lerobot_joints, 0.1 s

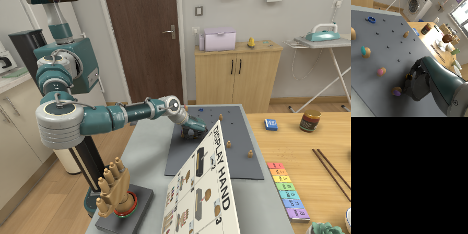R joints 76 66 -93 103 55 -45 41, 569 -257 4, 1 -1 -100, 98 19 1, 7, tips 18 31 106, 18 62 108, 6 44 67, -9 40 59, -21 40 54. Torso joints 643. Base. Camera 499 -838 513, -1 83 -55, 100 -5 -9
{"j1.pos": 75.8, "j2.pos": 65.6, "j3.pos": -93.3, "j4.pos": 103.3, "j5.pos": 55.3, "j6.pos": -44.7, "j7.pos": 40.9, "grip.pos": 7, "thumb_x.pos": 18.5, "thumb_y.pos": 30.7, "thumb_z.pos": 106.2, "index_x.pos": 18.2, "index_y.pos": 62.0, "index_z.pos": 107.6, "middle_x.pos": 6.5, "middle_y.pos": 43.6, "middle_z.pos": 66.8, "ring_x.pos": -9.4, "ring_y.pos": 40.0, "ring_z.pos": 59.2, "little_x.pos": -21.2, "little_y.pos": 40.1, "little_z.pos": 54.0, "t1.pos": 642.5, "forward.pos": 0.0, "left.pos": 0.0, "turn_left.pos": 0.0}

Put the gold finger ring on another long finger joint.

{"j1.pos": 76.2, "j2.pos": 65.8, "j3.pos": -93.1, "j4.pos": 103.7, "j5.pos": 55.9, "j6.pos": -45.3, "j7.pos": 40.5, "grip.pos": 4, "thumb_x.pos": 18.3, "thumb_y.pos": 32.4, "thumb_z.pos": 104.9, "index_x.pos": 18.9, "index_y.pos": 57.8, "index_z.pos": 106.3, "middle_x.pos": 6.5, "middle_y.pos": 43.7, "middle_z.pos": 64.7, "ring_x.pos": -10.4, "ring_y.pos": 41.0, "ring_z.pos": 58.2, "little_x.pos": -21.2, "little_y.pos": 40.4, "little_z.pos": 52.6, "t1.pos": 642.5, "forward.pos": -0.1, "left.pos": 0.2, "turn_left.pos": 0.0}
